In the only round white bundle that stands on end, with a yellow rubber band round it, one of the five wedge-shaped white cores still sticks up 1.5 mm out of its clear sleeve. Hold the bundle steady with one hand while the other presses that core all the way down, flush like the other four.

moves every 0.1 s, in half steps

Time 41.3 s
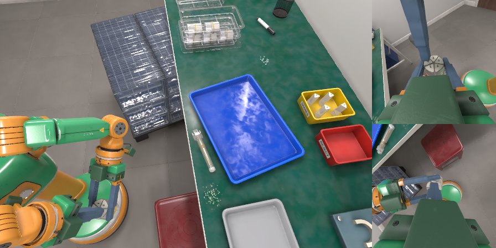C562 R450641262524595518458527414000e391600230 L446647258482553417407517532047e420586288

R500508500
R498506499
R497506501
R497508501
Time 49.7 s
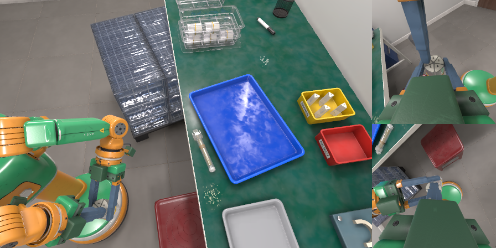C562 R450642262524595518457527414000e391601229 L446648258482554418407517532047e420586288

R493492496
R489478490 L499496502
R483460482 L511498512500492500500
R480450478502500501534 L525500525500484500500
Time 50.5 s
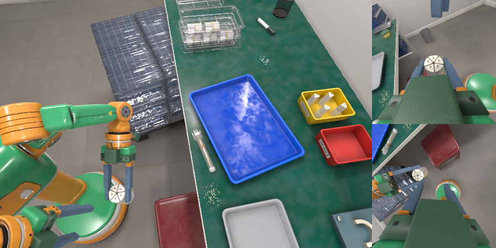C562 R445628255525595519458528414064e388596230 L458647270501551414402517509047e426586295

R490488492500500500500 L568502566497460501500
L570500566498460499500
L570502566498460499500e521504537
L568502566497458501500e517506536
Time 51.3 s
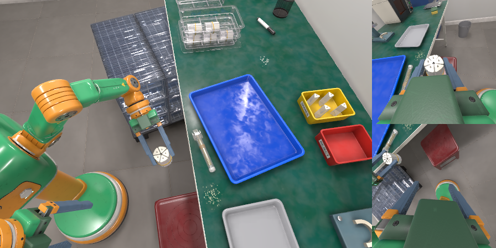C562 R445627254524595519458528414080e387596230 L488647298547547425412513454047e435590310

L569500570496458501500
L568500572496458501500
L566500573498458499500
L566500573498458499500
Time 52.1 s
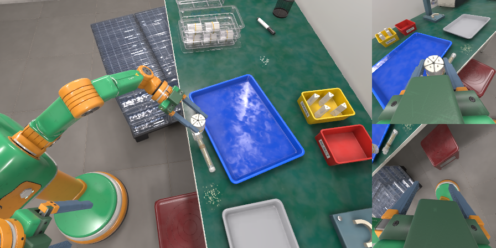C562 R445627254524595519458528414080e387596230 L518648329580546461452507412047e443597317

L563498574498458499500
L561498574498458499500
L561498576496458499500
L561496576496458499500
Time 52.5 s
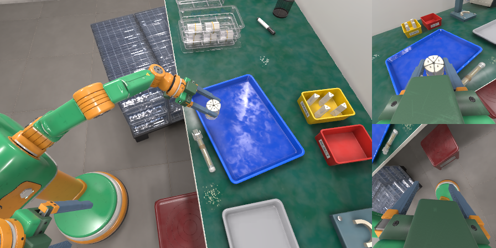C562 R445627254524595519458528414080e387596230 L532649345587546484480504402047e447604319

L561498574498458499500
L560502573498458499500
L553520567499460497500
L544536557497462497500
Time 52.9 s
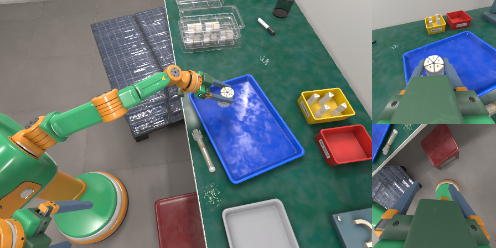C562 R445627254525595519458528414080e387596230 L545651360588548509508502400047e452616324

L525544538497466497500
L509546518499472497500
L501542504499484497500
L496534501500494500500
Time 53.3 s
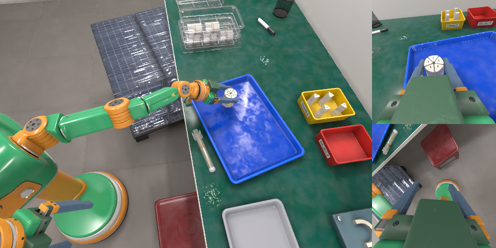C562 R445627254524595518458528414080e387596230 L549662365585547525528500404047e454628325

L492522499
L492510497
L494502498
L494500498
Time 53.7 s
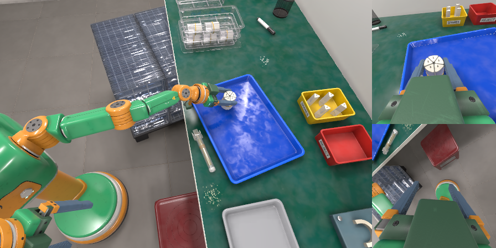C562 R445627254524595518458528414080e387596230 L549665366584547525529500404047e454630326

hold
hold
hold
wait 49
L494498498500500500523
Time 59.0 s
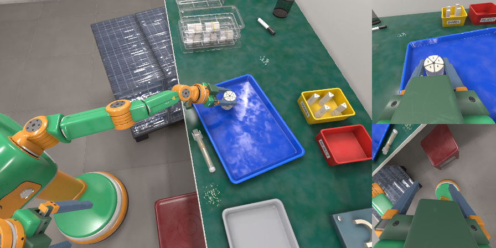C562 R445627254524595518458528414080e387596230 L549665366584548525529500404047e454630326

hold
hold
hold
L492494499500500500506
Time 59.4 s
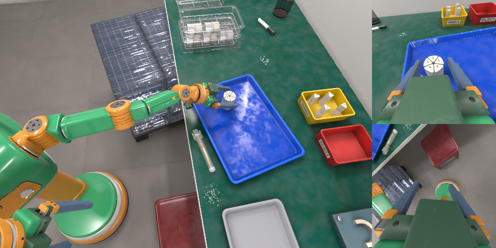C562 R445627254524595518458528414080e387596230 L549665366584548525529500404076e454630326

L484478497
L475458492
L464440488
L460432488500500500504
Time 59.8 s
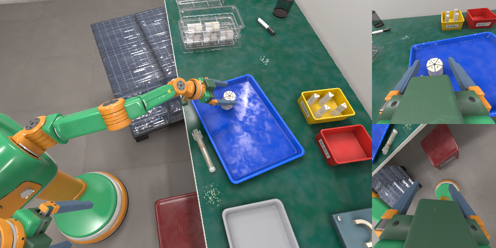C562 R445627254524595518458528414080e387596230 L544655364584548525528500404080e454619320

L465440490
L477456494500498500500
L486478497
hold
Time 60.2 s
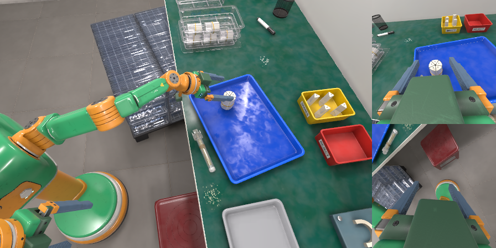C562 R445627254524595518458528414080e387596230 L540648363584548526529500404080e451611315

hold
hold
hold
hold
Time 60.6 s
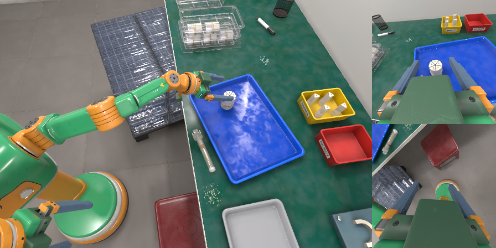C562 R445627254524595518458528414080e387596230 L540648363584548526529500404080e451611315

hold
hold
hold
hold
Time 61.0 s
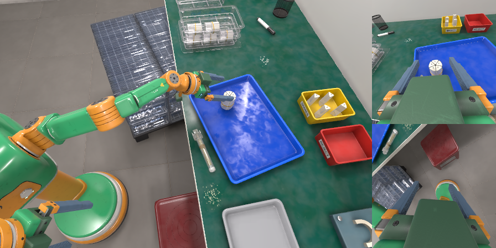C562 R445627254524595518458528414080e387596230 L540648363584548526529500404080e451611315

done
